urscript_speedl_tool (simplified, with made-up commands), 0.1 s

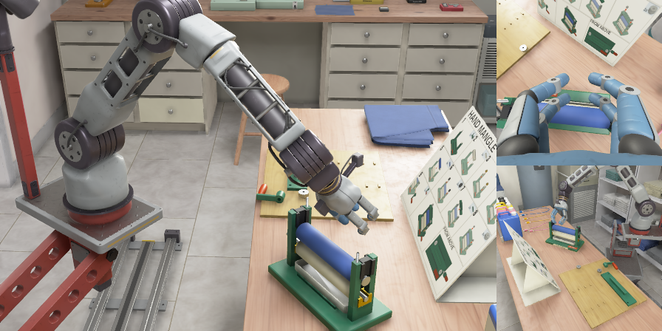R 224 743 1140, 49 78 38, 62 -1 -78, 28, tips 19 -22 146, 18 22 146, -18 23 147, -18 -23 147. Base. Camera 947, -1 47 88, 100 1 0

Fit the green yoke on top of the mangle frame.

speedl(in_tool([0.091, -0.201, 0.087, 0.21, -0.08, -0.19]), a=5)
rq_move(199)
set_thumb([0.000, 0.000, 0.000])
set_index([0.000, 0.000, 0.000])
set_middle([0.000, 0.000, 0.000])
set_ring([0.000, 0.000, 0.000])
set_base([0.000, 0.000, 0.00])
